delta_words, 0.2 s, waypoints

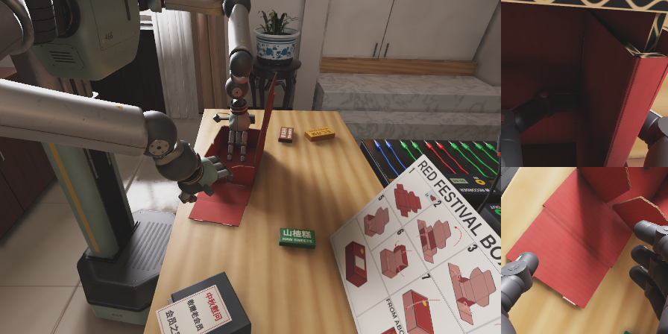R -99 486 593, 13 77 63, 74 -50 45, 85, tips 0 -52 145, 23 51 147, 0 50 147, -23 51 147. L -16 576 947, 8 99 9, 18 -10 98, 5, tips 0 13 127, 23 -103 129, 0 -9 128, -23 -100 131. Base. Camera 586, 1 58 81, 100 -3 0

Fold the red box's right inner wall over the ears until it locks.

R right 1 down 1 tipaway 0 open 5t500496501i500508500m500504501r500508500 L down 11 away 2 tipaway 3 close 5t500488494i500505505m500517491r500507506 B500500500
